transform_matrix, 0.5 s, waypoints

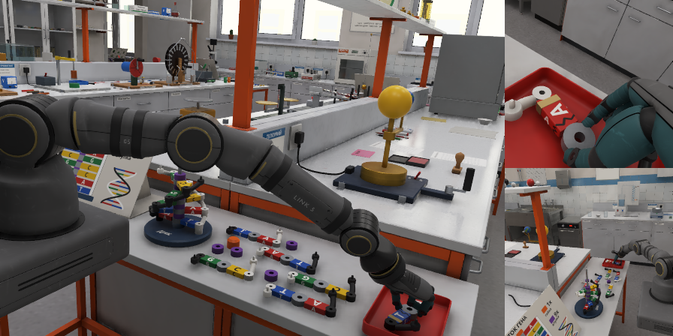R 444 -556 30, 43 8 -90, 11 -99 -3, 15, tips 12 19 104, 12 57 105, 6 38 52. Base. Camera -341 -646 487, 83 49 -27, 52 -85 7
matrix: 0.897 0.115 0.428 0.444 0.091 -0.993 0.076 -0.556 0.433 -0.029 -0.901 0.030; gripper: 0.015; thumb: 0.012 0.019 0.104; index: 0.012 0.057 0.105; middle: 0.006 0.038 0.052
base: 0.000 0.000 0.000

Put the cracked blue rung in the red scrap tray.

matrix: 0.896 0.114 0.429 0.444 0.090 -0.993 0.075 -0.556 0.435 -0.028 -0.900 0.020; gripper: 0.019; thumb: 0.012 0.016 0.104; index: 0.012 0.059 0.105
base: 0.000 0.000 -0.001
